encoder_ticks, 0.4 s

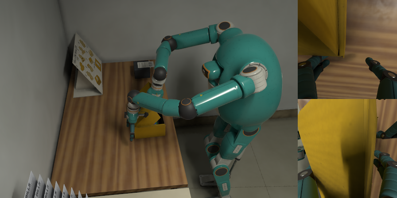R joints 83 25 -72 89 66 -85 78, 474 31 123, 21 2 -98, 98 3 21, 118, tips 0 -65 146, 12 71 145, -12 71 145. L joints 78 35 -72 63 75 -75 -42, 594 145 71, 14 0 -99, -5 100 0, 90, tips 0 54 146, 12 -53 147, -12 -53 147. Torso joints 483. Base. Camera 548 1348 1238, -4 -78 -62, -100 7 -3
2993,2333,1229,3063,2801,1081,2941,118,0,-65,146,12,71,145,-12,71,145,2939,2449,1232,2770,2899,1198,1565,90,0,54,146,12,-53,147,-12,-53,147,483,0,0,2048

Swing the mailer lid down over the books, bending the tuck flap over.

2987,2315,1245,3000,2878,1059,2887,110,0,-62,148,12,61,148,-12,60,148,2941,2451,1231,2777,2898,1198,1564,91,0,54,146,12,-54,146,-12,-53,147,482,0,0,2048
